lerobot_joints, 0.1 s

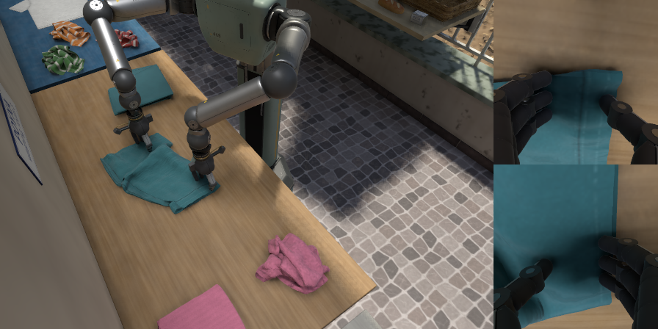R joints 97 31 -119 99 -64 2 -91, 520 -177 862, -1 0 -100, -38 -93 0, 49, tips 0 -34 145, 23 32 146, 0 33 147, -23 33 146. L joints 99 24 -123 93 -61 7 45, 544 152 861, 0 1 -100, 38 92 0, 50, tips 0 35 145, 23 -34 146, 0 -33 147, -23 -33 146. Torso joints 759. Base. Camera 1120 700 1898, -54 -34 -77, -53 85 -1
{"right_j1.pos": 97.1, "right_j2.pos": 31.3, "right_j3.pos": -119.2, "right_j4.pos": 98.8, "right_j5.pos": -63.9, "right_j6.pos": 2.3, "right_j7.pos": -91.2, "right_grip.pos": 39, "right_thumb_x.pos": 0.0, "right_thumb_y.pos": -34.5, "right_thumb_z.pos": 145.0, "right_index_x.pos": 23.0, "right_index_y.pos": 32.2, "right_index_z.pos": 146.2, "right_middle_x.pos": 0.0, "right_middle_y.pos": 32.7, "right_middle_z.pos": 146.7, "right_ring_x.pos": -23.0, "right_ring_y.pos": 32.9, "right_ring_z.pos": 146.2, "left_j1.pos": 98.8, "left_j2.pos": 24.4, "left_j3.pos": -122.7, "left_j4.pos": 92.8, "left_j5.pos": -61.0, "left_j6.pos": 6.5, "left_j7.pos": 45.2, "left_grip.pos": 40, "left_thumb_x.pos": 0.0, "left_thumb_y.pos": 34.9, "left_thumb_z.pos": 144.9, "left_index_x.pos": 23.0, "left_index_y.pos": -33.6, "left_index_z.pos": 146.5, "left_middle_x.pos": 0.0, "left_middle_y.pos": -33.1, "left_middle_z.pos": 146.7, "left_ring_x.pos": -23.0, "left_ring_y.pos": -33.2, "left_ring_z.pos": 146.4, "t1.pos": 758.6, "forward.pos": 0.0, "left.pos": 0.0, "turn_left.pos": 0.0}

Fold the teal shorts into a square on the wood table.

{"right_j1.pos": 96.4, "right_j2.pos": 31.1, "right_j3.pos": -119.4, "right_j4.pos": 98.0, "right_j5.pos": -63.4, "right_j6.pos": 2.0, "right_j7.pos": -91.7, "right_grip.pos": 40, "right_thumb_x.pos": 0.0, "right_thumb_y.pos": -34.6, "right_thumb_z.pos": 144.3, "right_index_x.pos": 23.0, "right_index_y.pos": 32.5, "right_index_z.pos": 146.3, "right_middle_x.pos": 0.0, "right_middle_y.pos": 33.4, "right_middle_z.pos": 146.2, "right_ring_x.pos": -23.0, "right_ring_y.pos": 33.5, "right_ring_z.pos": 146.1, "left_j1.pos": 98.1, "left_j2.pos": 24.1, "left_j3.pos": -122.9, "left_j4.pos": 92.0, "left_j5.pos": -60.5, "left_j6.pos": 6.3, "left_j7.pos": 44.8, "left_grip.pos": 40, "left_thumb_x.pos": 0.0, "left_thumb_y.pos": 34.9, "left_thumb_z.pos": 144.9, "left_index_x.pos": 23.0, "left_index_y.pos": -33.7, "left_index_z.pos": 146.4, "left_middle_x.pos": 0.0, "left_middle_y.pos": -33.5, "left_middle_z.pos": 146.8, "left_ring_x.pos": -23.0, "left_ring_y.pos": -33.8, "left_ring_z.pos": 146.5, "t1.pos": 758.4, "forward.pos": 0.0, "left.pos": 0.1, "turn_left.pos": 0.0}
